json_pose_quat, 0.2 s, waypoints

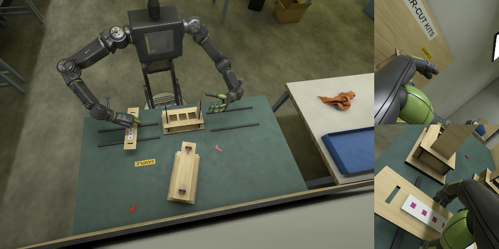R 448 -273 93, 0 8 -100, 24 97 8, 65, tips 15 6 124, 24 86 125, 6 86 125, -10 41 57, -22 41 51. L 536 162 306, -22 -96 19, -96 18 -22, 88, tips 15 5 124, 24 -98 126, 6 -98 125, -10 -40 66, -22 -39 59. Base. Camera 987 -120 1050, -42 16 -89, 28 96 4
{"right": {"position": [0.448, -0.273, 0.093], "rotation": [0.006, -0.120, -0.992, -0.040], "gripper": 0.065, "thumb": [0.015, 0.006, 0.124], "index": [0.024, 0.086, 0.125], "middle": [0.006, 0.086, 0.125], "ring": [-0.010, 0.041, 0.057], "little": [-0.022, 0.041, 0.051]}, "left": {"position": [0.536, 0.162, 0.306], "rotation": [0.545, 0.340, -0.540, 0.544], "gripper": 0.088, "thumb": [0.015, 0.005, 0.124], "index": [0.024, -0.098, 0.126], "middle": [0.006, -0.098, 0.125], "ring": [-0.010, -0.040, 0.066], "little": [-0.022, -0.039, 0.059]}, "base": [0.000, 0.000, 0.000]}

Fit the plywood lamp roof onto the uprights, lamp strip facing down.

{"right": {"position": [0.455, -0.240, 0.137], "rotation": [0.017, -0.180, -0.980, -0.081], "gripper": 0.051, "thumb": [0.016, 0.024, 0.123], "index": [0.023, 0.075, 0.125], "middle": [0.006, 0.077, 0.124], "ring": [-0.010, 0.042, 0.056], "little": [-0.021, 0.041, 0.051]}, "left": {"position": [0.556, 0.144, 0.352], "rotation": [0.551, 0.284, -0.537, 0.572], "ring": [-0.010, -0.041, 0.065], "little": [-0.021, -0.040, 0.059]}}
